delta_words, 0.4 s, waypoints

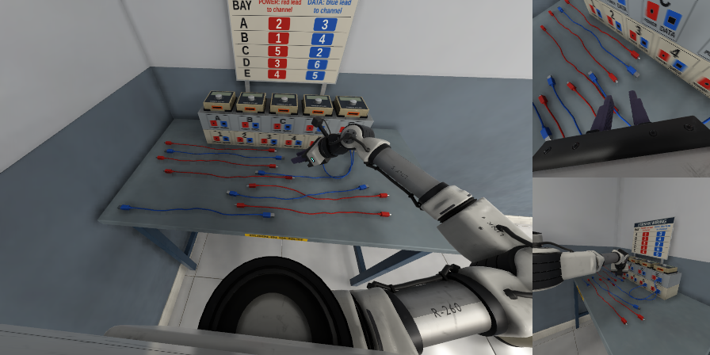R 115 451 475, -55 72 42, 60 -1 80, 28. Base. Head 5 50. Camera 544, 0 76 64, 100 0 0

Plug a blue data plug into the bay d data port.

R left 120 down 43 near 2 tipnear 2 ccw 27 tipright 3 B500500500
